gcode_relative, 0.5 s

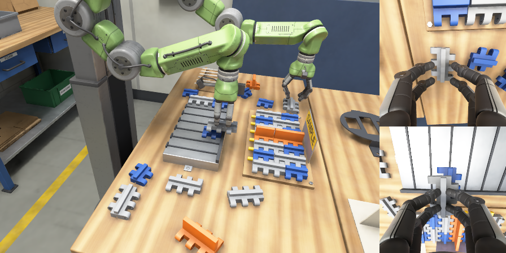R 392 -179 956, 1 -1 -100, -5 100 -1, 7, tips 19 -10 146, 18 13 146, -18 12 146, -18 -11 146. L 651 161 911, -2 0 -100, -100 7 2, 32, tips 19 24 147, 18 -24 147, -18 -24 146, -18 24 146. Base. Camera 437 -896 1434, -17 80 -58, 97 23 3

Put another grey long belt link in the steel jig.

T1 G91 G1 X-96.3 Y15.2 Z-7.6 A0.1 B0.2 C-2.3 S0.0
T2 G91 G1 X-0.4 Y-0.2 Z-1.2 A-0.1 B-0.2 C0.1 S31.4
